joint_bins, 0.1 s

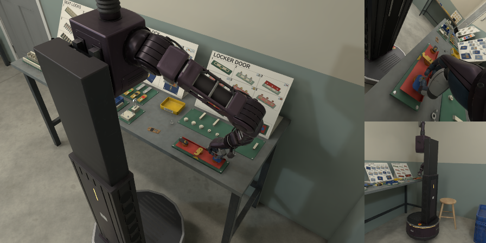R joints 36 62 -96 80 -47 35 60, 272 -276 840, 0 0 -100, -10 100 0, 5, tips 14 27 91, 15 52 91, 6 37 62, -8 34 55, -18 33 50. Torso joints 869. Base. Camera -435 -694 1803, 55 48 -68, 65 -76 0

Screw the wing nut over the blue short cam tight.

107 133 146 139 154 98 130 0 128 128 128 128 128 129 128 128 128 128 128 127 128 128 128 128 128 128 128
